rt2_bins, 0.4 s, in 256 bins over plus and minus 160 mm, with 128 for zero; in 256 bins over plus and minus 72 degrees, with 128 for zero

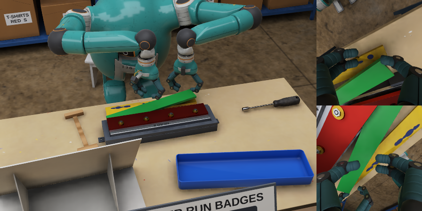R 512 -29 84, -1 1 -100, -71 -70 0, 28, tips 0 -26 129, 12 19 131, -12 19 131. L 448 132 32, 0 1 -100, 51 86 1, 39, tips 0 29 129, 12 -28 131, -12 -28 131. Base. Camera 1699 -270 1021, -76 18 -63, 23 97 -1

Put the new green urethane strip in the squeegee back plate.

0 146 122 132 129 127 192 221 128 134 128 128 125 128 128 124 128 168 138 128 127 128 113 206 128 128 128 128 128 128 128 128 128 128 128 128
